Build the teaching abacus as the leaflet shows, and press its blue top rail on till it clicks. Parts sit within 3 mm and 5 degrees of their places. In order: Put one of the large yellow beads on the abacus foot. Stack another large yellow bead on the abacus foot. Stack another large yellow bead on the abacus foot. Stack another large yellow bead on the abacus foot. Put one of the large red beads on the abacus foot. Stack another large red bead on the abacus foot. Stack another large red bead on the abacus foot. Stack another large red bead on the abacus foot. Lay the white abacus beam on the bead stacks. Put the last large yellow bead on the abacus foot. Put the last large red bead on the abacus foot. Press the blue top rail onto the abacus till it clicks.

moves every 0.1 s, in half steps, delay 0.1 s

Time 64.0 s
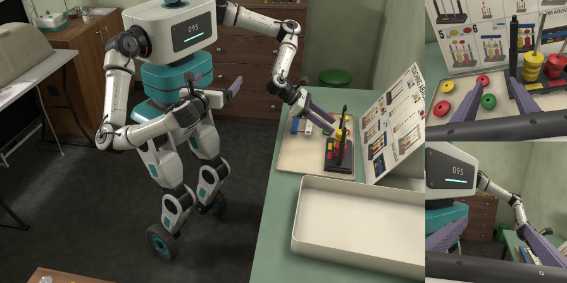C536 R498637528535507594594497466128e411666488 L603702544579557476471500404059e569639627

L522512536501498496500
L510504516500498497500
L503502505
hold
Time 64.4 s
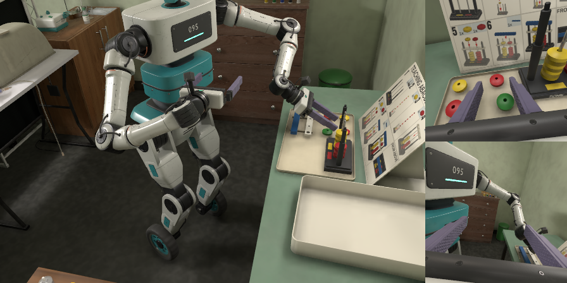C536 R498637528535507594594497466128e411666488 L607704551581554477472500404059e570639634

L500500500
L503500500
L511506496
L522516492
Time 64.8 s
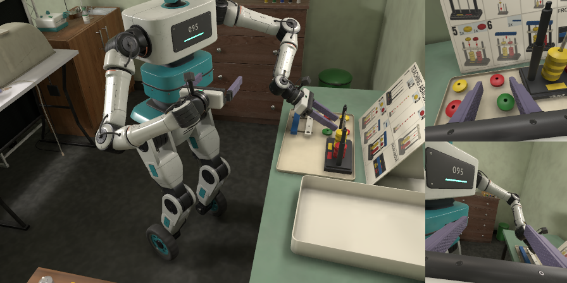C536 R498637528535507594594497466128e411666488 L607704551581554477472500404059e570639634

L533524488
L539524488
L532520490
L523516493499500502470
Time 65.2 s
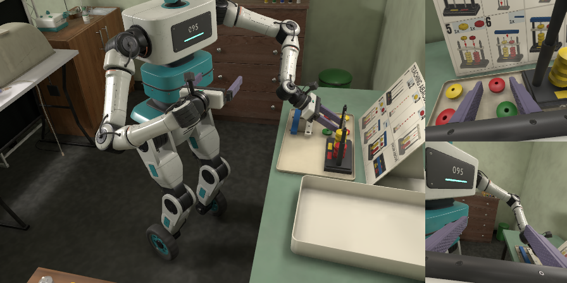C536 R498637528535507594594497466128e411666488 L615709548581554477473500404059e569640632

L514510496
L507504498
hold
hold
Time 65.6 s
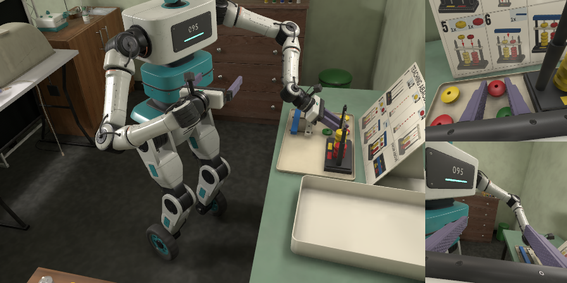C536 R498637528535507594594497466128e411666488 L617711548581555477473500404037e569641631

hold
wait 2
L500484500500500500490
L500464500
L500434500
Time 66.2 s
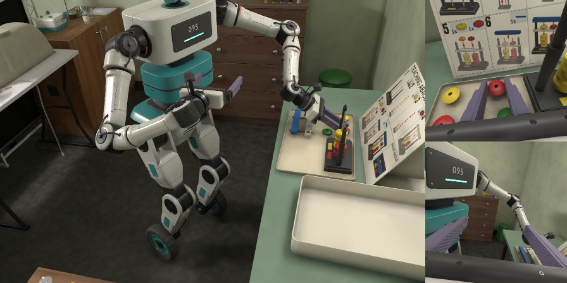C536 R498637528535507594594497466128e411666488 L617708548581555477473500404037e569641631

L500408500
L500394500
L502392501e513446513
L503392500
